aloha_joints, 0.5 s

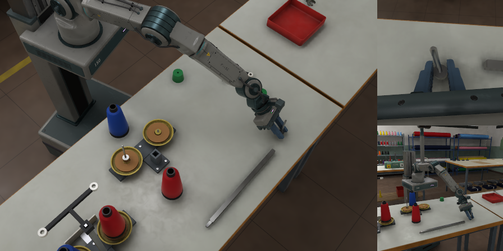R joints 6 74 18 58 -78 14 -112, 877 21 21, 69 -3 -72, -6 -100 -1, 21. Torso joints 536. Base. Camera 911 -770 1264, -23 46 -86, 89 46 0
[0.104, 1.293, 0.314, 1.015, -1.365, 0.244, -1.955, 0.19, 0.536, 0.000, 0.000, 0.000]

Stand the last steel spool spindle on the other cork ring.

[0.075, 1.190, 0.225, 1.139, -1.408, 0.218, -1.801, 0.00, 0.536, 0.000, 0.000, 0.000]
